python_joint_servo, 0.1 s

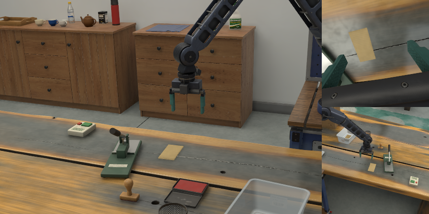R joints 64 31 12 107 -8 43 -51, 533 -638 174, 0 0 -100, -5 100 0, 110. Camera 2098 -42 800, -85 -39 -34, -40 92 -4
arm.servo_j([1.115, 0.538, 0.201, 1.867, -0.148, 0.754, -0.888])
arm.gripper.move(0.110)

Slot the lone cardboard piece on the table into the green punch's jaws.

arm.servo_j([1.101, 0.674, 0.182, 1.763, -0.170, 0.723, -0.893])
